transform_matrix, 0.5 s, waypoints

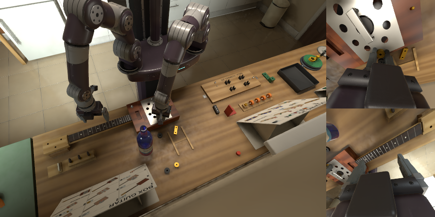R 247 -434 196, 0 -1 -100, -34 -94 0, 94. L 308 -116 72, 0 1 -100, 62 78 1, 23. Base. Camera 702 -325 948, -44 24 -86, 41 91 5
right matrix: 0.940 -0.342 0.004 0.247 -0.342 -0.940 -0.006 -0.434 0.005 0.004 -1.000 0.196; gripper: 0.094
left matrix: -0.781 0.624 -0.001 0.308 0.624 0.781 0.007 -0.116 0.005 0.005 -1.000 0.072; gripper: 0.023
base: 0.000 0.000 0.000

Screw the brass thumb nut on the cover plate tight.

right matrix: 0.940 -0.342 0.003 0.247 -0.342 -0.940 -0.005 -0.434 0.005 0.004 -1.000 0.196
left matrix: -0.909 -0.416 -0.002 0.307 -0.416 0.909 0.013 -0.114 -0.003 0.013 -1.000 0.071; gripper: 0.038
